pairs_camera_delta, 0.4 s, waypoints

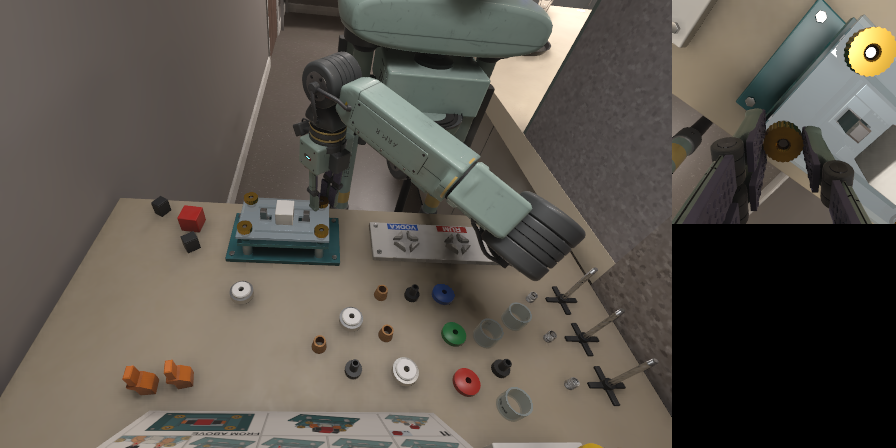R -29 -52 698, -9 68 73, -75 44 -50, 26. Base. Camera 571, 9 -68 -73

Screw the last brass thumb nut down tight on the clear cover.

rotation rx=-1.9 ry=+13.2 rz=+14.2 grip=-10 | base forward=+0 left=+0 turn_left=+0.0
